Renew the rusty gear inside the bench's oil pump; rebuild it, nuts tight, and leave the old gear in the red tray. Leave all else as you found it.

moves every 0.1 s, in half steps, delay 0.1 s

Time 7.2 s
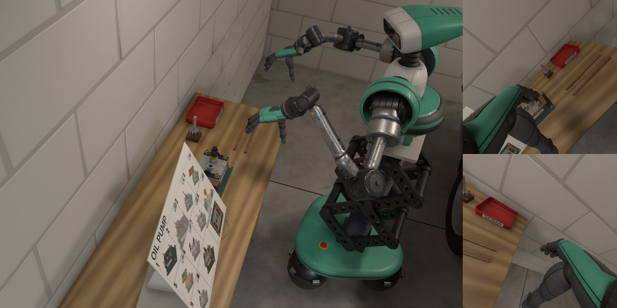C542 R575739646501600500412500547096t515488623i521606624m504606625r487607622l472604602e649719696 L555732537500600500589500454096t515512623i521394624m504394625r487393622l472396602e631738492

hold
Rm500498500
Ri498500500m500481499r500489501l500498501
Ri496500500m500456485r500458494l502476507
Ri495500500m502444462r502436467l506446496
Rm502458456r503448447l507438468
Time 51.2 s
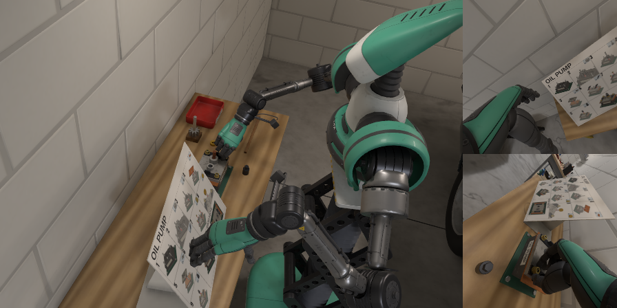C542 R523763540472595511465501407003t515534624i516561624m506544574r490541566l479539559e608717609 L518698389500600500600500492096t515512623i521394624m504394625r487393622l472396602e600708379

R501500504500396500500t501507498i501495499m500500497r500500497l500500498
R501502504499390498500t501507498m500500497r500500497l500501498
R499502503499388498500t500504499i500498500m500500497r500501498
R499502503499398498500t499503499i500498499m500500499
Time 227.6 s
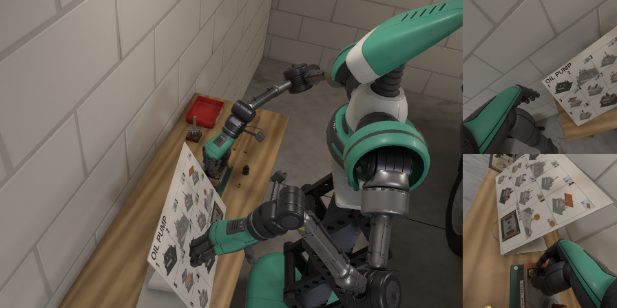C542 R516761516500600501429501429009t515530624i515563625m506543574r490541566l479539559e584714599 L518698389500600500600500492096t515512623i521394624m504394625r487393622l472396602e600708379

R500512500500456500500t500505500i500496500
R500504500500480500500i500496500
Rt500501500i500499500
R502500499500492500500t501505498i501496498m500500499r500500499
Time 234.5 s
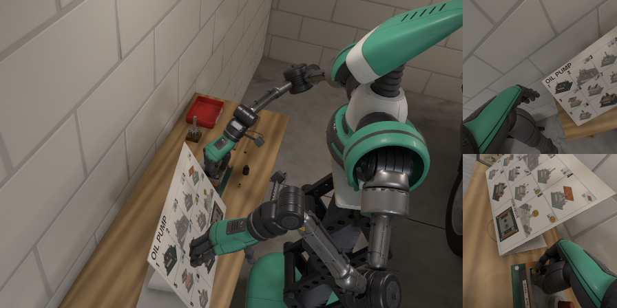C542 R516763516500600500420500440002t515534624i516557624m507544569r490540561l479540555e584715599 L518698389500600500600500492096t515512623i521394624m504394625r487393622l472396602e600708379

R500500500502404499500r500501497l500500498
R499500498500394500500t500509497i501493498m500500497l500500498
R499500498497392499500t500512496i502489496m500500497r500501498l500501498
R501500497497390499500t499513495i502487495r500501498
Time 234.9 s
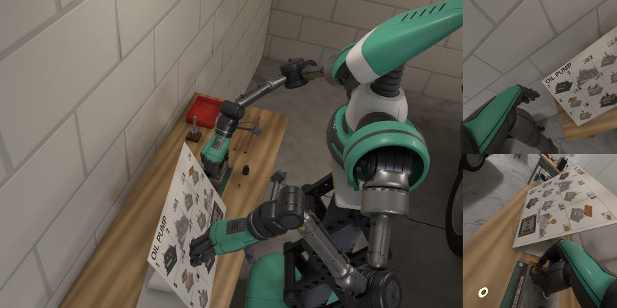C542 R516763516500600502465502406002t516534624i516558624m507544566r490541558l479540553e579709599 L518698389500600500600500492096t515512623i521394624m504394625r487393622l472396602e600708379

R501500497497410499500t500507498i501494498m500500499r500500499l500500499
R501500497499450498500t500499500i500501500m500500502r500499501l500499501
hold
R502500499500496500500t499499500i500502500
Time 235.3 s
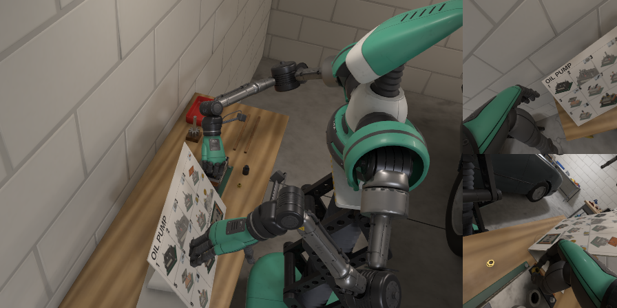C542 R516763515500600500522500403003t517533624i516558624m507544564r490541557l478541552e571708591 L518698389500600500600500492096t515512623i521394624m504394625r487393622l472396602e600708379

R502500499500498500500
hold
hold
R500500500500544500500
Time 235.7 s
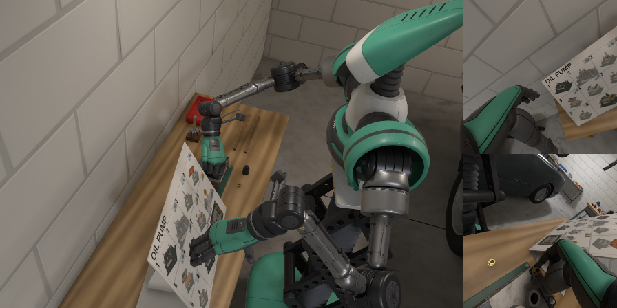C542 R516763515501600501524500403005t517532624i516560624m507544566r490541558l478540553e570708590 L518698389500600500600500492096t515512623i521394624m504394625r487393622l472396602e600708379

R498500501500590500500t499501500
R499500503500612500500
R503498501498610501500e562534529
R503498501499610503500t500501499e563558502
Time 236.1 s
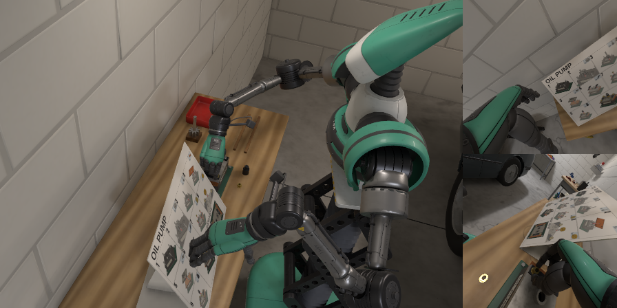C542 R516763516501600501476501403005t515532624i516560624m507544566r490541558l478540553e577709598 L518698389500600500600500492096t515512623i521394624m504394625r487393622l472396602e600708379

R499500503501608502500t499500500i499503501m499499508r500500507l501499506
R497498502501576502500i500500501r500500508l501499507
Rt500499501i500499501r500500507
Ri500496500
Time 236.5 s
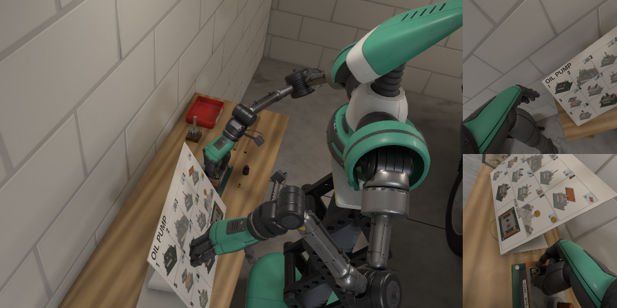C542 R516763516500600500420501440006t515531624i516562625m506543572r490540563l479539557e587719597 L518698389500600500600500492096t515512623i521394624m504394625r487393622l472396602e600708379

R501500502500498500500t501503499i500498499
R502502499500464500500t501509498i501494498m500500499r500500498l500500499
R502502499502424499500t501508498m500500497r500500497l500500497
R499500498500398500500t501509498i501494499
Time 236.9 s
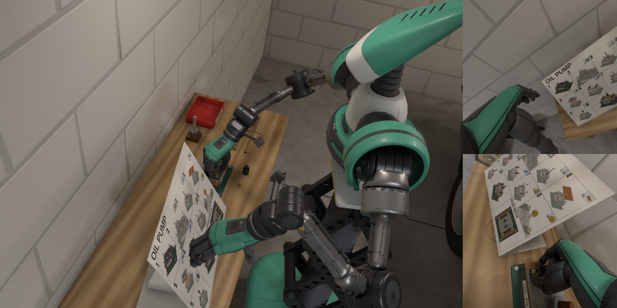C542 R516763516500600501423501436004t515532624i516559625m506543574r490540566l479539559e586718598 L518698389500600500600500492096t515512623i521394624m504394625r487393622l472396602e600708379

R497500499499388498500t500509498i500494498m500500497r500500497
R498500497497386499500t501509497i501492497m500500497r500500497l501501498
R499500496497388499500t500509497
R499498496497422499500t500504499i501497499m500499500r500500501l500500499
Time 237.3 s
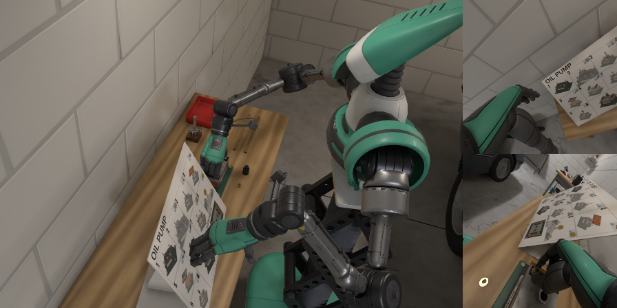C542 R516763516501600501487501401002t516534624i516558624m506543570r490540562l479540556e577712595 L518698389500600500600500492096t515512623i521394624m504394625r487393622l472396602e600708379

R499498498500462500500t499500500i500501501m500500502l500499501
Rt500499500i500502501
R500500500500500500500t499499500i499503501l500500501
R500500500500534500500t500499500i500502500
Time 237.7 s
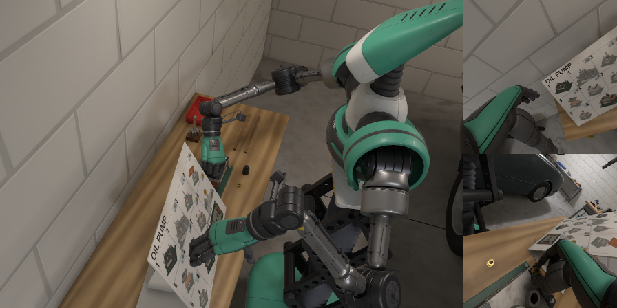C542 R516763515500600501522501402004t516532624i516559625m506543571r490540563l479539556e572711589 L518698389500600500600500492096t515512623i521394624m504394625r487393622l472396602e600708379

R498500501500578500500
R499500503500606500500
R502500503498612501500
R504498502498610501500
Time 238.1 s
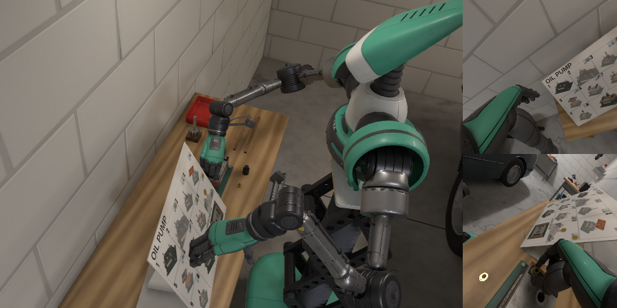C542 R516763516501600502478502402006t516531624i516561625m506544571r490540563l478540557e578712596 L518698389500600500600500492096t515512623i521394624m504394625r487393622l472396602e600708379

R501498502498608501500t499502500i499500500m500500503r500500503l500499503
R498498501498576501500t499503500i499499500
R499500498501534502500t500510497i501492497m500500501r500500501l501500501
Rt501517494i502484494m500500497r500500497l501501497
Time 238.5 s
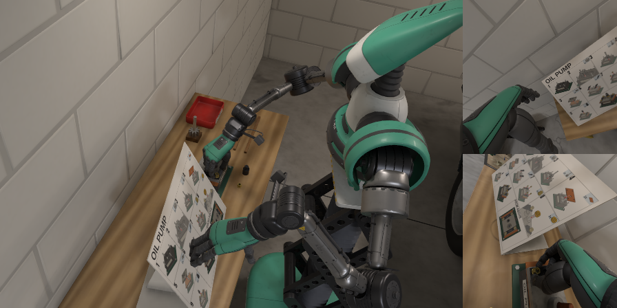C542 R516763516501600500421500439005t515532625i516561625m506543573r490540565l478539559e586717599 L518698389500600500600500492096t515512623i521394624m504394625r487393622l472396602e600708379

R498500501502496499500t502518493i503485494l501501497
R497500499500464500500t502519493i503485494m500500497r500500497
R499500498500424500500t501516495i502487496m500500497r500500497l500500498
R501500497500398500500t502518494i502486495m500500497l500500498
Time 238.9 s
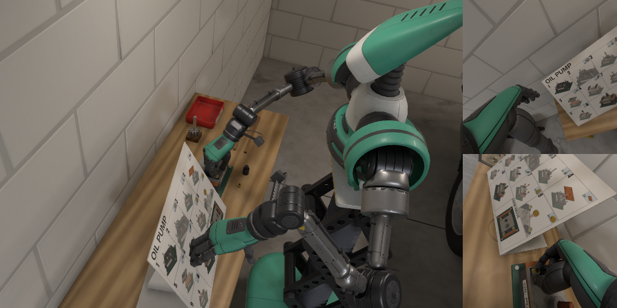C542 R516763516501600501424501435001t515534624i517557624m506544570r490540562l479540556e585716599 L518698389500600500600500492096t515512623i521394624m504394625r487393622l472396602e600708379

R499500498500392500500m500500497r500500497l500500498
R498500497497390499500m500500497r500500497l500501498
R499500496497390499500t501516494i501486494l500500498
R502500496497418499500t500507498i500494498m500500499r499500500l501500500
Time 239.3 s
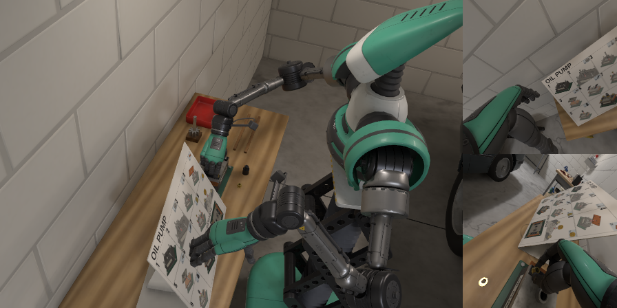C542 R516763516500600501486501401001t516535624i517557624m506544567r491540559l479540554e577711596 L518698389500600500600500492096t515512623i521394624m504394625r487393622l472396602e600708379

R501500497500458500500t499500500i501500500m500500502r500500502l500500501
Rt499499500i501501500
Ri500502500l500500501
R500500500500530500500t499499500i500502500
